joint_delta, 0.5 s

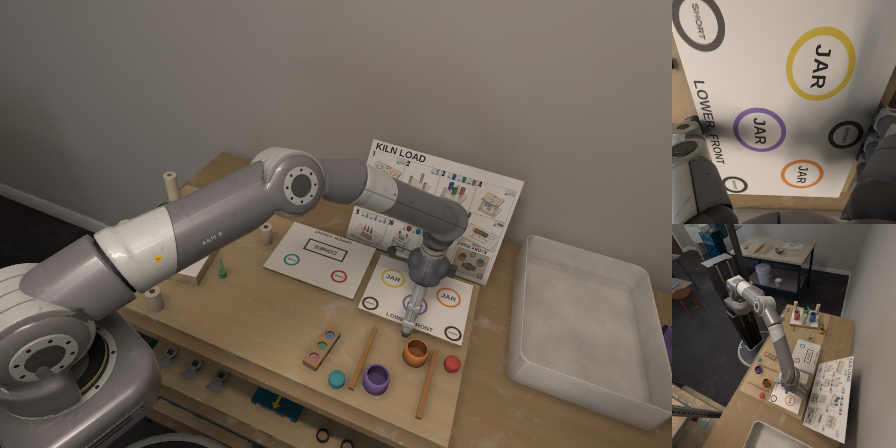R joints 7 76 -26 51 10 70 -68, 755 -222 845, -1 0 -100, 94 33 -1, 152, tips 0 -111 164, 30 111 164, 0 111 164, -30 111 164. Torso joints 849. Base. Camera 56 -460 1711, 59 44 -67, 66 -75 8

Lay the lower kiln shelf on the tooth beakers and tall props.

R420360483687518455581500t500535515i500480510m500480510r500480510 B500500500
